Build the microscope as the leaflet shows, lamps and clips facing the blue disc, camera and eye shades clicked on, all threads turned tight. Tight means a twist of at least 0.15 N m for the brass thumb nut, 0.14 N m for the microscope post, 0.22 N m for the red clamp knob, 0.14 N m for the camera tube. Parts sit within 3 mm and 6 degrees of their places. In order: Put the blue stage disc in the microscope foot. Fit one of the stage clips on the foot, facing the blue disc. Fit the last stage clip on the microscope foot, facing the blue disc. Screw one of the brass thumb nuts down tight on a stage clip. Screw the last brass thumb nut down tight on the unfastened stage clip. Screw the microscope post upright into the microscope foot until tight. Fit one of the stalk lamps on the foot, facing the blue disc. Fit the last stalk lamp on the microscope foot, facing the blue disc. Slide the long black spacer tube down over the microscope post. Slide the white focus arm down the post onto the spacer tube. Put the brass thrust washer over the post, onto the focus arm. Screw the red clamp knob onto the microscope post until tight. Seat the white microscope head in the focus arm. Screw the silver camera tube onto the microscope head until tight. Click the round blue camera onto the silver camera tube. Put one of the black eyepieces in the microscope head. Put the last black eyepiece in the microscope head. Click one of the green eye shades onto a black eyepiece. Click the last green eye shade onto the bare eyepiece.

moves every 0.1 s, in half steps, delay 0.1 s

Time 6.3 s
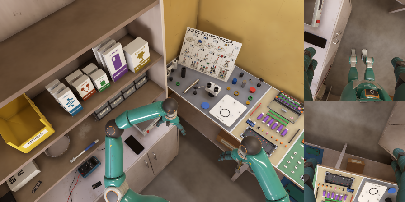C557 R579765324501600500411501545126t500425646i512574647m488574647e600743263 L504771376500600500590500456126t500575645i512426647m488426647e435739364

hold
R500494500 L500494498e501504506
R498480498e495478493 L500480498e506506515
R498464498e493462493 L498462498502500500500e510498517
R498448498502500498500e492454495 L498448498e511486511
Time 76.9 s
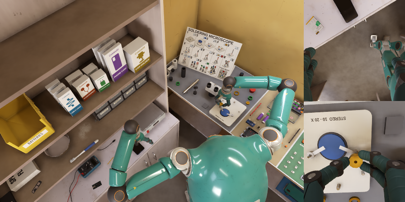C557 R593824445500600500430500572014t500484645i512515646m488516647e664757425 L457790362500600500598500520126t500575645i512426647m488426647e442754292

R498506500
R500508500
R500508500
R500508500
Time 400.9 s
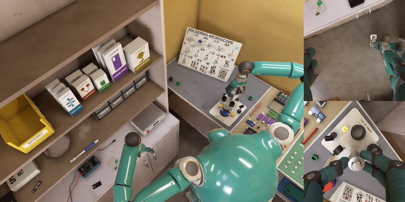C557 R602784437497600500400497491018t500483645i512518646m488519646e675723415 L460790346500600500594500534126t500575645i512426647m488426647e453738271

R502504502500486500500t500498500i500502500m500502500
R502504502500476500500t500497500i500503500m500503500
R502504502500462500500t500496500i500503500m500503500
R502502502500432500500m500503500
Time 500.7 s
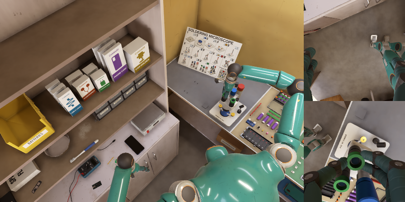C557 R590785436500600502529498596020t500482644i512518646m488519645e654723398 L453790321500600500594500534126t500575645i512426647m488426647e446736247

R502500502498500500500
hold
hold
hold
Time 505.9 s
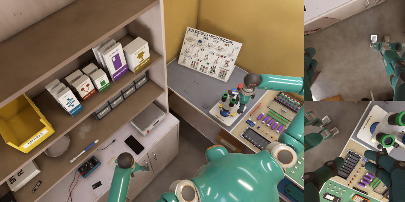C557 R600769405500600501522499598034t500474645i512525646m488525646e671716384 L453790322500600500594500534126t500575645i512426647m488426647e446736247

hold
hold
hold
hold
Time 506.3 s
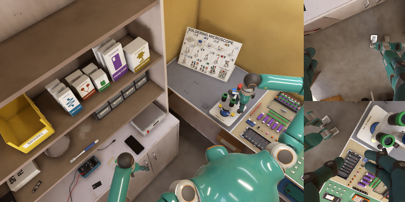C557 R600769405500600501522499598034t500474645i512525646m488525646e671716384 L453790322500600500594500534126t500575645i512426647m488426647e446736247

done
